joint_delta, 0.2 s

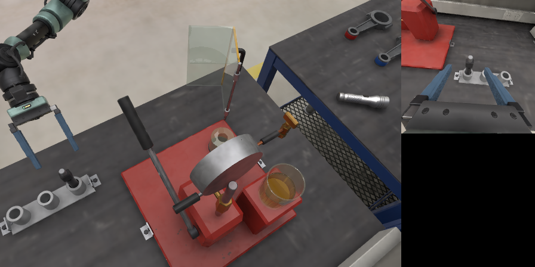R joints 129 35 -78 100 -105 65 -47, 372 -371 143, 82 1 -57, 1 -100 0, 80. Torso joints 746. Camera 777 -267 798, -37 31 -88, 54 84 7

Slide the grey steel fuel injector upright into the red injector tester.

R494495498493489488506500
